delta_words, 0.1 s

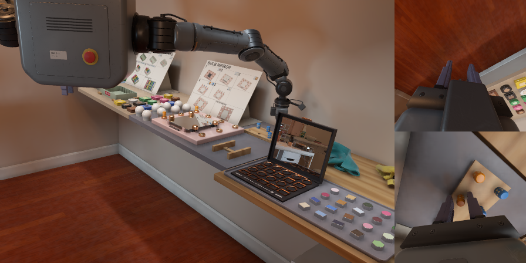R 394 515 1492, 0 100 0, -15 0 -99, 34. L -596 402 1619, 0 100 0, 18 0 98, 38. Base. Camera 543, 2 33 94, 100 -5 0

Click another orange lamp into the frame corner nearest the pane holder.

R right 0 tipaway 0 close 31 L right 0 B500500500
